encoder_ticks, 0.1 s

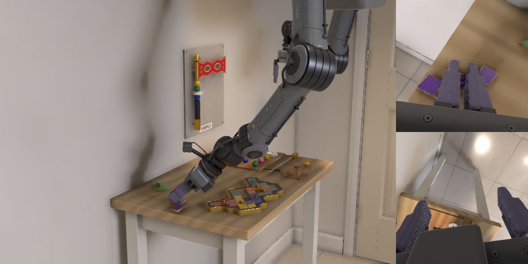R joints 8 -3 46 105 -12 -112 24, 364 -478 1006, 2 8 -100, -85 -53 -6, 94. L joints -23 33 -27 83 28 -18 -133, 340 405 793, 70 26 -67, 34 -94 0, 12. Torso joints 698. Base. Camera -472 1593 1333, 51 -83 -24, -85 -52 -1
2142,2009,2568,3244,1913,779,2320,94,1783,2420,1737,2988,2368,1839,534,12,698,0,0,2048

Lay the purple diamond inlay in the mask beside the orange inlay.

2142,2009,2568,3244,1913,779,2320,94,1766,2437,1743,3029,2372,1817,532,0,699,0,0,2048
